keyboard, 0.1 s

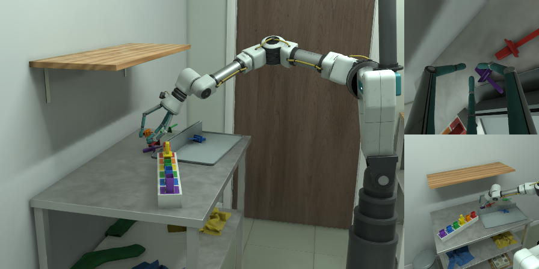R -219 507 1753, -60 79 -9, 78 61 13, 34, tips 0 -23 199, 20 12 200, -20 11 199. Base. Camera 567, 0 27 96, 100 -1 0

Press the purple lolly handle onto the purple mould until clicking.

> a1 f7
